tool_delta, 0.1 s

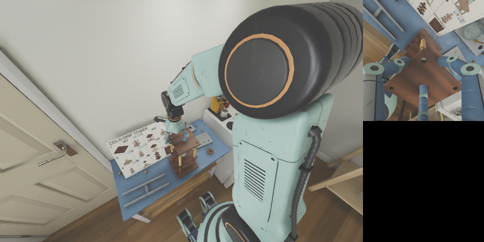R -32 524 373, -1 100 0, 69 1 72, 59, tips 0 -36 146, 32 19 146, -34 20 146. Base. Camera 811, 0 73 69, 100 0 0

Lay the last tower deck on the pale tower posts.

R500499507499499500485t500531487i462480479m541475477 B500500500
